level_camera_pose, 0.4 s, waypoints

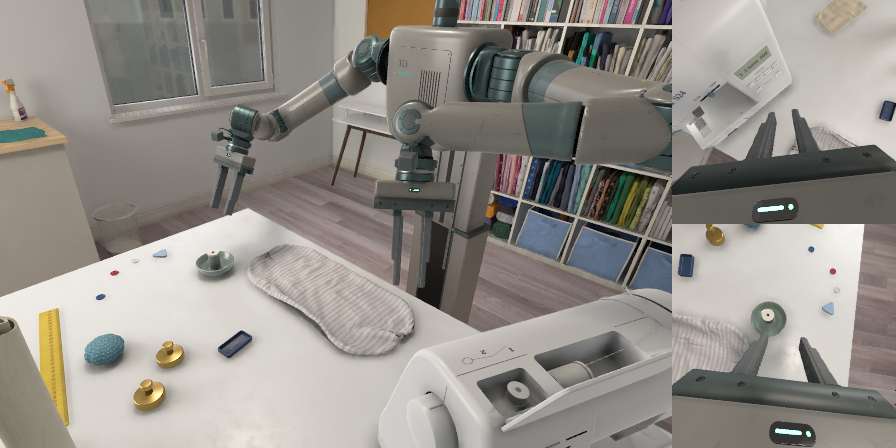R -322 496 1023, -28 90 -32, -75 1 66, 58. L 133 396 551, -2 93 -37, -98 5 19, 30. Camera 654, 1 47 88, 100 -2 0
R420624506472590468425501566058 L533599388498593463402505519030

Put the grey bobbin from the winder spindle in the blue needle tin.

R419620510472590468425500566061 L536579368504592461400504498033
